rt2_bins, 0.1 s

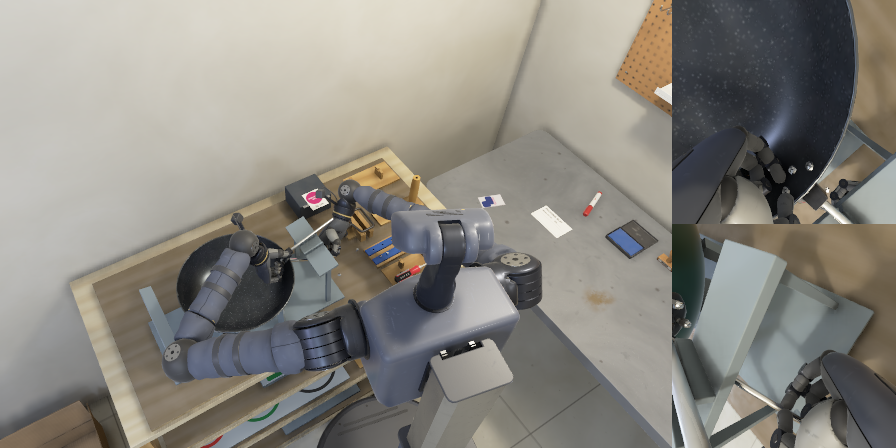R 467 71 110, -94 25 -24, 34 53 -78, 0, tips 18 41 105, 19 56 107, 7 45 63, -11 43 56, -22 42 51. L 460 197 180, 12 -86 -49, -2 -50 87, 4, tips 17 -33 106, 18 -60 107, 6 -43 74, -10 -40 66, -21 -39 59. Base. Camera -417 386 1478, 58 -22 -78, -33 -94 2

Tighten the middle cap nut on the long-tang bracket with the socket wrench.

0 128 128 128 128 128 128 255 128 128 128 128 128 128 128 128 128 128 128 128 128 128 128 128 128 128 128 128 128 242 128 128 128 128 128 128 128 128 128 128 128 128 128 128 128 128 128 128
